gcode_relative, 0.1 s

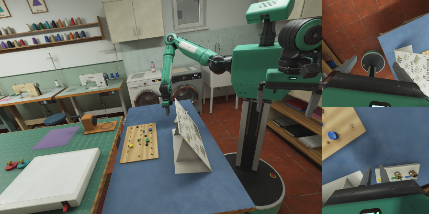R 206 -597 918, 0 0 -100, -97 -26 0, 25. L 610 50 1253, 0 0 -100, 0 -100 0, 110. Base. Camera 1142 -34 1511, -75 -50 -44, -50 86 -12

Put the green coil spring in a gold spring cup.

T1 G91 G1 X22.3 Y-13.5 Z-3.0
